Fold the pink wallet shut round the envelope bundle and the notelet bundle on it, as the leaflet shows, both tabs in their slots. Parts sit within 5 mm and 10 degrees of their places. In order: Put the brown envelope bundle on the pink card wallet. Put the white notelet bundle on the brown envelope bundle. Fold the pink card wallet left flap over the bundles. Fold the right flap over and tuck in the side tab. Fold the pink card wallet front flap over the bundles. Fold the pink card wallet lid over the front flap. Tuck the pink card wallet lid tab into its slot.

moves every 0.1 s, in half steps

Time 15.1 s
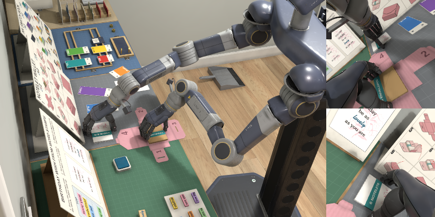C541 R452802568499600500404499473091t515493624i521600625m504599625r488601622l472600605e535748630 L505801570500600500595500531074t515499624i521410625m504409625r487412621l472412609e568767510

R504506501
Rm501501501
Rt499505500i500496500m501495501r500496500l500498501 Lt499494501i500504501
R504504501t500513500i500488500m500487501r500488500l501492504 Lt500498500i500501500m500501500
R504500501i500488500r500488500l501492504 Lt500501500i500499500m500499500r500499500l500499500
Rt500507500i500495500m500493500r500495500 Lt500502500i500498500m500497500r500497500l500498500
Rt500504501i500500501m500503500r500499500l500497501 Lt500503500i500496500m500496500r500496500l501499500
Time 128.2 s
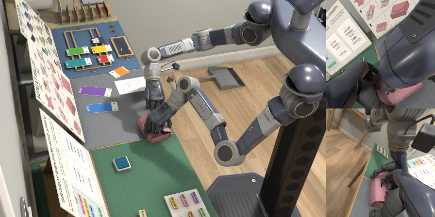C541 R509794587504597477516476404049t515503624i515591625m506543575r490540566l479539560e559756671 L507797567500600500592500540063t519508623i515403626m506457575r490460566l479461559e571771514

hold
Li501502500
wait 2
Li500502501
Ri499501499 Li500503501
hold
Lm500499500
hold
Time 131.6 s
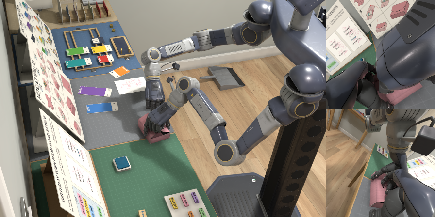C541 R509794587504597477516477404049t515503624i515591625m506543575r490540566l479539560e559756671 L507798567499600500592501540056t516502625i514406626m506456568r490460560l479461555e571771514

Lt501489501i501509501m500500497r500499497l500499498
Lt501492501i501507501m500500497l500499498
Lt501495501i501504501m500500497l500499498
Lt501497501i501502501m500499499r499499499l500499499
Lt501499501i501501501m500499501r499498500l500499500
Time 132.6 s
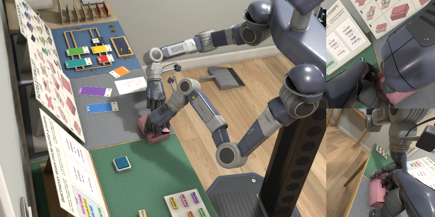C541 R509794587498596474517474405049t515503624i515591626m506543575r490540566l479539560e563760672 L507798567498600504592501539058t517503625i514405627m506456566r490458559l478459553e574773512

R506502502486506530500e556534508 L504500495522500508500i500511501r500499498l501499498
R504502501484506528500i500500499 L504500495513500506500t500488501i500510501m500500499
R504504501484506528500 Lt500490501i500508501m500500499l500500499
R504504501484506528500 Lt500492501i501506501r500500499
R504504501485508527500 Lt500495501i501504501
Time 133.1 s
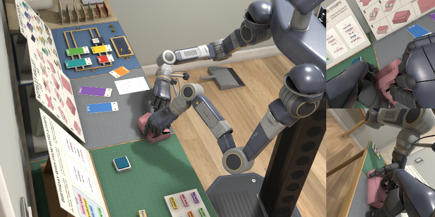C541 R509795587470587461520465408049t515503624i515590625m506543575r490540566l479539560e581771672 L507798567493599515592501539058t517503625i514405626m506455563r490457556l478458551e579776510

R504504498484508526500e562536476 Lt500497501i501503501m500501501
R504502498484508526500 Lt499497501i500502501m500501502r500500501l501501501
R503500500492506516500 Lt499496500i500505501m500501503r500501502l501501502
R501500498498502506500 Lt499491501i501511502m500500502r500500501
Lt499488501i501515502m500500501l500499500
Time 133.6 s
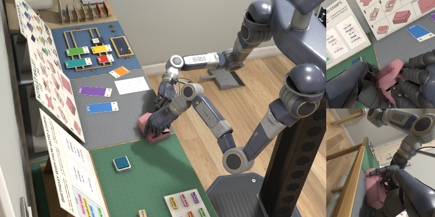C541 R509795587451574454523459412049t515503624i516590625m506543575r490540566l479539560e593778666 L507798567493599515592501540058t518503625i515404626m506455564r490458558l479459552e579776510

Ri498501500 Lm500500499r499499499l500499499
Ri498502500 Li500512501
Li500509501r500500499l500500499
Lt498490501i500508501
R501496498 Lt498492501i500506501
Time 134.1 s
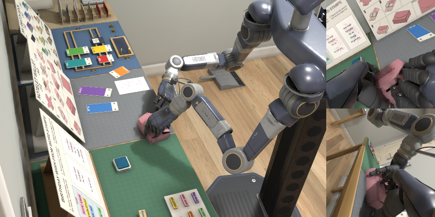C541 R509796587451574453523459412049t515503624i515590626m506543575r490540566l479539560e593778666 L507798567493599515592501540058t518503625i514405626m506455562r490457556l478458551e579776510

R503492500 Lt498494501i500505501
R503488500i498502499 Lt498495501i501504501m500500501
R498492499 Lt498496501i501504501r500500501l501500501
R492496494 Lt498494500i501506501m500501502
R488500493 Lt497491501i501510502m500501501
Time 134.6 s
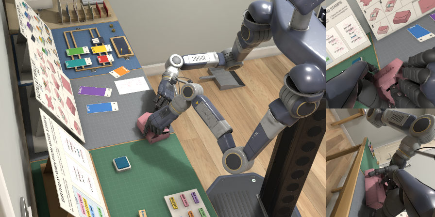C541 R508794587451574453523459412048t515503624i516589625m506543575r490540566l479539560e592777666 L507797567493599515592501540059t518503625i514404626m506454562r490457557l478458552e578776510

R489502494 Lt497489501i501512502r500500499
R494500498i497504499 Lt497491501i501509501l500500499
Lt497492501i501508501m500500501
Li501507501
Ri498503500 Lt497493501i501505501
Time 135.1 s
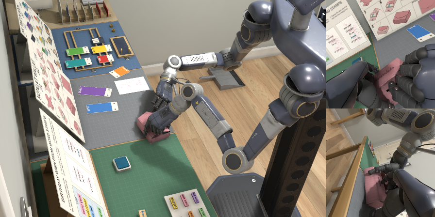C541 R506795586451574454523459411049t515503624i515591625m506543575r490540566l479539560e590777666 L507797567493599515592501540059t518504625i515406626m506454562r490457556l478458551e578776510

Lt497495501i500503501
R501496498 Lm500501502r500500501l500500501
Lm500501503
Lt498492501i501508501
Lt498487501i500513501m500501502
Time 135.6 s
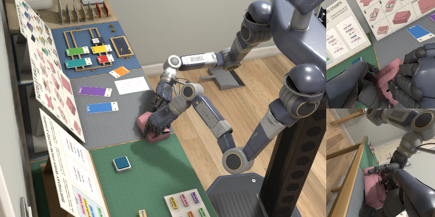C541 R506795586451574454522459411049t515503624i515590626m506543575r490540566l479539560e590777666 L507797567493599515592501540059t518504625i515404627m506455562r490458557l478458552e578776510

Lt498486501m500500501r499500499
Li500511501l501500499
Ri499503499 Lt498488501i500509501r500499499
Lt498493501i500504501
R503498500495504509500 Lt498495501i500501501
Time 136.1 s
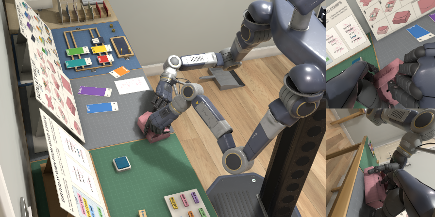C541 R506795586450573454522459411049t515503624i515591625m506543575r490540566l479539560e590777666 L507797567493599515592501539059t517504624i515405627m506455562r490457556l478458551e579776510

R504498498493510520500 Lt498497500i500500501m500501503r500501501l500501501
R509496505499504510500 Lt499496501i500502501m500501504r500501503l500501502
R515500513506494489500e488484524 Lt499491501i500509501
R512502517509490476500e461470540 Lt500484502i500513501m500500502r499500500
R505500519512490471500i499501500e446464543 Lt500483502m500500499l500499499
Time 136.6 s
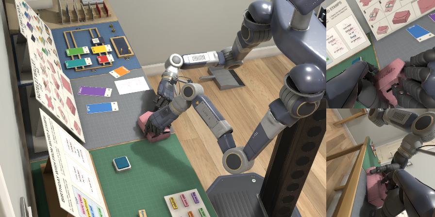C541 R508795589454577456522462410050t515503624i515593625m506543575r490540566l479539560e592777667 L507798567493599515592500539058t517504624i515407627m506455565r490458558l478459553e579776510

R497498519514492470500i499500500 Lt499487502i500508501r500499498
R494500516516494472500 L503502497502500501500t499490501i500505501r500499498
R494500511516494472500i500499500 Lt499494501i501503501
R493500505515494473500i501498500 Lt499495501m500500501
R494500501513496472500 Li500504501r500501501
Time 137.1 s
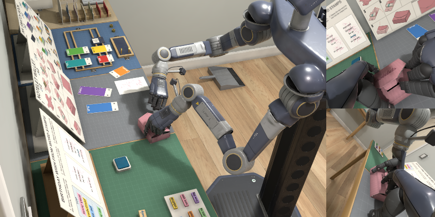C541 R507796593478591465519469407050t515503624i514592625m506543575r490540566l479539560e575766674 L507798567493599515592500540059t518504625i515404626m506455563r490457556l478458552e579776510

R498500499513496472500 L501500498t499494501i500506501m500500502l501501501
R501500498510498482500 Lt499490501i500510501m500500501l501500500
R501500498 Lt499487501i500513501m500500499r500499499
Ri501498501 Li500511501
Lt499490501i500507501
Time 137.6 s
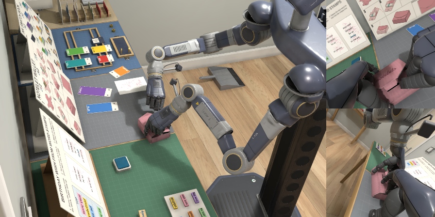C541 R507796593491595471516473405050t515503624i515592625m506543575r490540566l479539560e567761674 L507798567493599516592500540057t517503625i515406626m506455564r490457557l478459552e579776510

Lt499493501i500505501l500500499
Lt500497500i500502500l500500499
Ri500497500 L503500500500500500500t500501500i500501500l500500501
L506500499t500502500i500499500l500500501
L507500501t500503500i500498500
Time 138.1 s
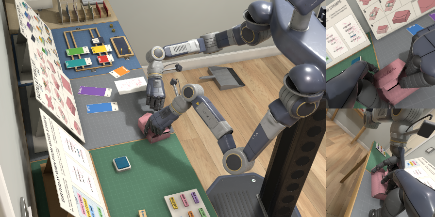C541 R507796593491595471516473405049t515503624i515591625m506543575r490540566l479539560e568762674 L508798567493599515592500540061t517505624i515403626m506455563r490457557l478458552e579776510

R504500501 L509500502t500504500i500497500
R507500501 L510500503t499506499i500494499m500501505r500502503l501501502
R509500502e501494506 L509500502i501493498r500501503l500501503
R509500502 L507500504t499503499i501495498m500502507r500503504l501503504
Ri501498501 Lt499501499i501496498m500500509r500501505l501502503
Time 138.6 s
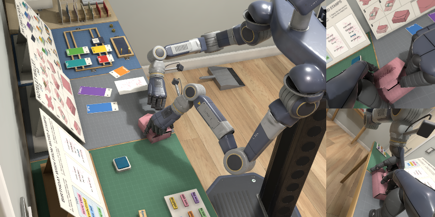C541 R509796594491595471516473405049t515503624i515590625m506543575r490540566l479539560e569761675 L509798568493599515592500540071t517512623i515395624m506457569r490459560l478460555e580777510

Lt499501500m500499509r500501505l501501503
Ri501499500 L503500500m499499507r500499503
Lm499499505r500500502l500500502
Lr500500502
Ll500500501
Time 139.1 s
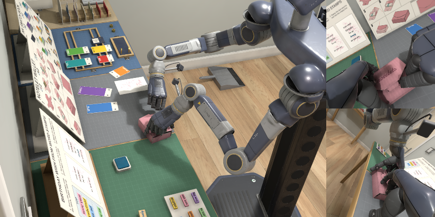C541 R509796594491595471516473405049t515503624i516590625m506543575r490540566l479539560e569761675 L509798568493599515592500540072t516512623i515394624m506456579r490460566l478462559e580777510

Ll500499501
hold
R506500499i499500500
R507500501 L503502500m501500499
R507502501 L503504500
L503504500m501500498
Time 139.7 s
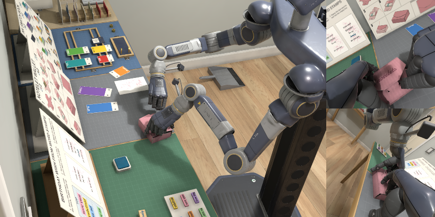C541 R510796594491595471516473405049t515503624i514590625m506543575r490540566l479539560e570761676 L509798568493599515592500540072t516512623i515394624m506456578r490460566l478461559e580777510

R501500498 L503506500m500500498
L503508500m500500497e498496496
Lm500500497
Ri501500501 Lm500500497
Li500499500
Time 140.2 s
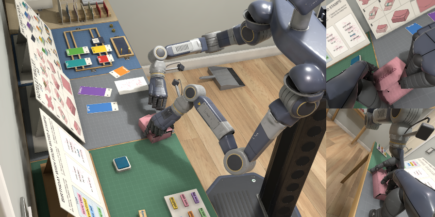C541 R509796594491595471516473405049t515503624i515590626m506543575r490540566l479539560e570761675 L509799568493599515592501540073t516512623i515394623m507456574r490460566l478461559e580777510

R501500498
hold
Ri500500499 Lm499501500
L501498498i500501500
Ri500501499 L501494498
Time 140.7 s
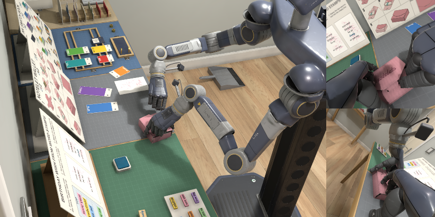C541 R509796594491595471516473405049t515503624i515591625m506543575r490540566l479539560e570761675 L510800568493599515592500539073t516512623i515393623m506456573r490460566l478461559e580777510

L501492498i500501500m500501501
R506500499
R507500501 Lm500500502
hold
Lm501500501
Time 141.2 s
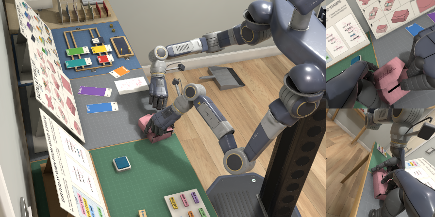C541 R510796594491595471516473405049t515503624i515591625m506543575r490540566l479539560e570761676 L510799568493599515592500539072t516513623i516394623m506457574r490460566l478461559e580776510

Ri500499501 Lm501500501
hold
hold
Ri501499500 Lm500499500
hold
